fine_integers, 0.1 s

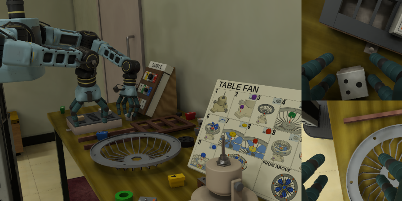R 299 -282 151, -3 26 -97, 99 12 0, 78, tips 19 -47 131, 19 47 131, -19 47 131, -19 -47 131. L 458 149 40, -17 -12 -98, -57 82 0, 52, tips 19 34 131, 19 -34 131, -19 -34 131, -19 33 131. Base. Camera 343 -1472 481, 14 96 -23, 99 -16 -6
29913,-28215,15056,-19481,-21962,-2578,7768,1857,-4692,13116,1857,4695,13118,-1857,4670,13103,-1857,-4688,13102,45805,14878,3980,8832,-28030,932,5178,1894,3361,13149,1857,-3437,13135,-1857,-3354,13115,-1857,3349,13122,0,0,0

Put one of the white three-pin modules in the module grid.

29898,-28222,15057,-19481,-21962,-2581,7751,1857,-4707,13116,1857,4744,13082,-1857,4647,13132,-1857,-4627,13130,45806,14907,3763,8848,-28054,954,4111,1895,2903,13146,1857,-2821,13086,-1857,-2750,13063,-1857,2745,13070,0,2,-1
